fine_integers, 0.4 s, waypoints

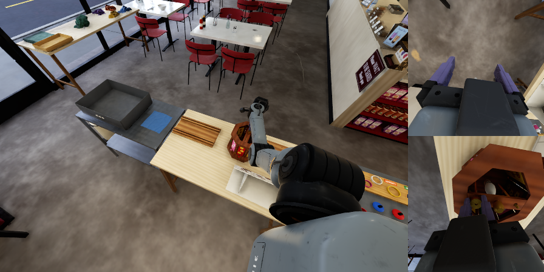R 162 -781 213, 0 0 -100, -27 96 0, 25. L 277 168 290, 18 0 -98, 0 -100 0, 94. Base. Head -66 55. Camera 190 -66 1021, 24 -52 -82, -91 -41 0
16229,-78115,21313,-4305,31100,21,2517,27695,16814,29017,-31263,-22,-2884,9400,0,0,0,-11495,9582

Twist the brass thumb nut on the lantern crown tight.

16231,-78119,21319,9468,29936,5,12,27684,16843,29021,-31261,-21,-2879,9400,9,5,0,-11491,9583
